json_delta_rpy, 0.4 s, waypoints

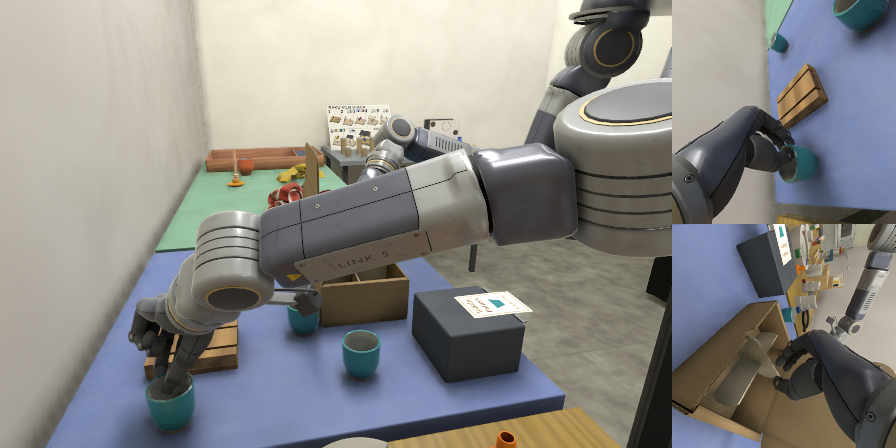R 522 37 104, 57 24 -79, -41 91 -2, 14, tips 15 32 124, 24 62 125, 6 61 125, -10 41 63, -22 40 58. L 682 371 47, 35 19 -92, -61 79 -7, 1, tips 15 -37 125, 24 -54 126, 6 -52 126, -10 -40 66, -22 -39 60. Base. Camera 398 721 374, 21 -93 -32, -98 -21 -1

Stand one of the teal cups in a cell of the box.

{"right": {"position": {"x": 2.4, "y": -1.5, "z": 0.0}, "rotation": {"roll": -2.0, "pitch": -0.7, "yaw": 0.6}, "thumb": {"thumb_x": 0.0, "thumb_y": -0.3, "thumb_z": 0.0}, "index": {"index_x": 0.0, "index_y": -0.2, "index_z": -0.1}, "middle": {"middle_x": 0.0, "middle_y": 0.1, "middle_z": 0.0}, "ring": {"ring_x": 0.0, "ring_y": -0.1, "ring_z": 3.1}, "little": {"little_x": 1.0, "little_y": 0.0, "little_z": 2.0}}, "left": {"position": {"x": -0.1, "y": -0.1, "z": 0.4}, "grip": 0.00, "thumb": {"thumb_x": 2.0, "thumb_y": -17.2, "thumb_z": -7.1}, "index": {"index_x": -2.1, "index_y": 7.1, "index_z": -4.1}, "middle": {"middle_x": -0.9, "middle_y": 8.3, "middle_z": -5.1}, "ring": {"ring_x": 0.0, "ring_y": 0.0, "ring_z": -3.0}, "little": {"little_x": 1.0, "little_y": 0.0, "little_z": -3.0}}, "base": {"forward": -0.8, "left": 0.1, "turn_left": 0.0}}
